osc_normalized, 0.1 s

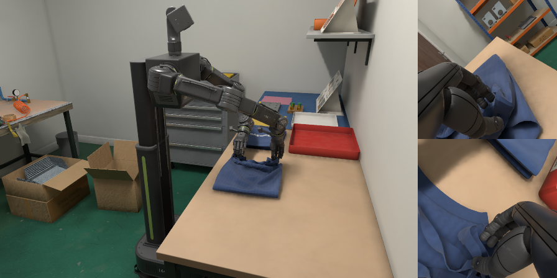R 538 8 847, 0 -39 -92, 0 92 -39, 22, tips 12 22 104, 17 57 105, 4 57 105, -11 57 102, -23 59 92. L 358 8 847, 0 -38 -92, -1 92 -38, 20, tips 12 -23 105, 18 -56 105, 3 -56 105, -11 -57 102, -23 -58 92. Base. Camera 680 -1372 1496, -30 88 -37, 95 31 -2

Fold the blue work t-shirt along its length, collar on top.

[0.003, 0.016, 0.012, 0.034, -0.004, 0.000, 0.33, 0.000, 0.000, 0.000, 0.000, 0.000, 0.000, 0.000, 0.000, 0.000, 0.000, -0.006, 0.000, 0.000, 0.000, 0.000, -0.001, 0.015, 0.007, 0.041, 0.006, 0.001, 0.40, 0.000, -0.019, 0.000, 0.000, 0.014, 0.000, 0.000, 0.017, 0.000, 0.000, 0.014, 0.000, -0.002, 0.016, 0.000, 0.000, 0.000, 0.000]
